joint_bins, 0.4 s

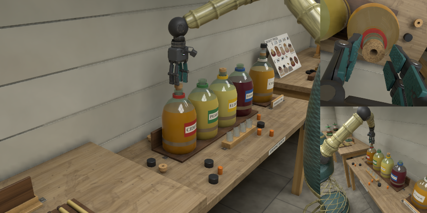R joints 136 20 45 95 -46 -67 54, 762 -56 357, 0 1 -100, 11 99 1, 47. Torso joints 562. Base. Camera 6 1119 770, 55 -75 -36, -81 -58 -3

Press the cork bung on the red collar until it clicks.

128 128 128 128 128 128 128 38 128 128 128 128
